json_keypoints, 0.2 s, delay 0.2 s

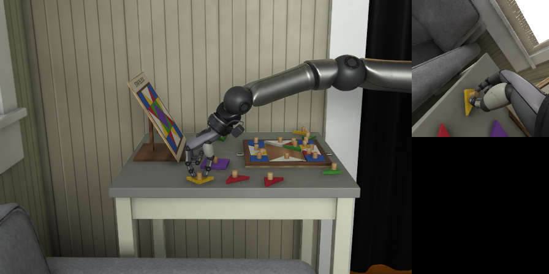R 676 108 25, 0 0 -100, 97 23 0, 7, tips 13 25 104, 13 52 106, 5 37 62, -8 34 55. Base. Camera 363 1117 406, 27 -93 -27, -96 -27 -2
{"arm": {"points": [675.7, 107.2, 144.8, 662.5, 104.6, 24.8, 688.5, 110.8, 24.8], "thumb": [12.7, 25.1, 104.3], "index": [12.9, 51.8, 105.7], "middle": [5.4, 37.0, 61.8], "ring": [-8.1, 33.8, 55.2]}, "base": [0.0, 0.0, 0.000]}

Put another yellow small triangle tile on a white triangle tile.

{"arm": {"points": [675.0, 107.3, 143.7, 665.1, 105.5, 23.7, 684.6, 110.1, 23.7], "thumb": [12.7, 29.0, 104.3], "index": [13.9, 44.4, 104.1], "middle": [5.1, 37.1, 61.5], "ring": [-8.2, 33.6, 55.4]}}
